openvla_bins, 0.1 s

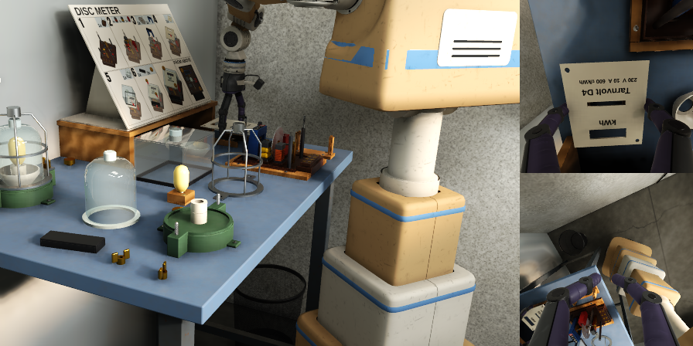R 353 -280 1507, -6 95 31, 69 26 -68, 15, tips 0 -16 146, 0 15 147. L -77 -130 1557, -6 95 31, -37 27 -89, 104, tips 0 62 147, 0 -58 147. Base. Camera 413, 5 -95 -31

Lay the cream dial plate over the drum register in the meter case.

128 128 128 128 128 128 30 128 128 128 128 128 128 137 118 111 128 128 128 180 128 128 128 128 128 128 128 128 128
